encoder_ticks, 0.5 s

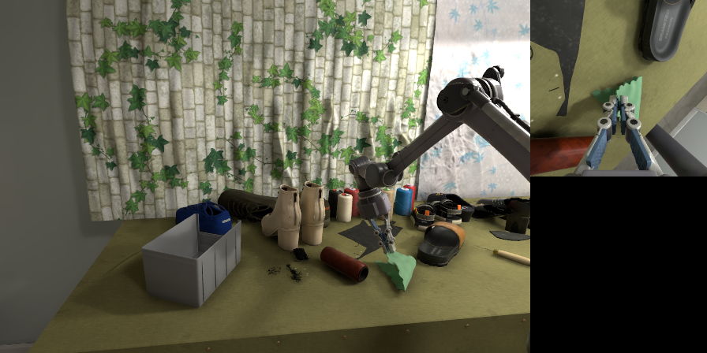R joints 36 59 131 -17 108 45, 375 -356 59, -41 -4 -91, -91 -9 41, 3. Camera 140 513 477, 59 -77 -26, -79 -61 1
2462,2714,3535,1858,3272,2564,3

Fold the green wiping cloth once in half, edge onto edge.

2448,2767,3541,1862,3276,2578,0
